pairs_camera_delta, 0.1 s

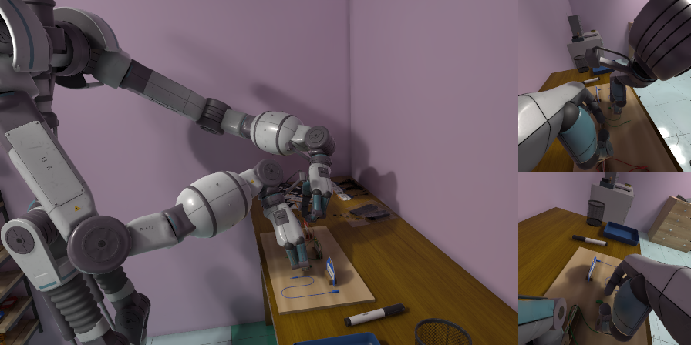R 119 240 958, 36 86 37, 3 38 -92, 8, tips 24 38 133, 27 78 135, 9 55 93. L 139 138 1056, -28 94 17, -25 -25 94, 4, tips 24 -40 133, 27 -76 135, 9 -54 93. Base. Camera 535, -8 -96 -28

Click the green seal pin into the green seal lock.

R: position x=+0 y=+0 z=+0 grip=-1 thumb thumb_x=+0 thumb_y=+0 thumb_z=+0 index index_x=+0 index_y=+0 index_z=+0 middle middle_x=+0 middle_y=+0 middle_z=+0 | L: position x=+0 y=+0 z=+0 grip=+1 thumb thumb_x=+0 thumb_y=+0 thumb_z=+0 index index_x=+0 index_y=+1 index_z=+0 middle middle_x=+0 middle_y=+0 middle_z=+0 | base forward=+0 left=+0 turn_left=+0.0
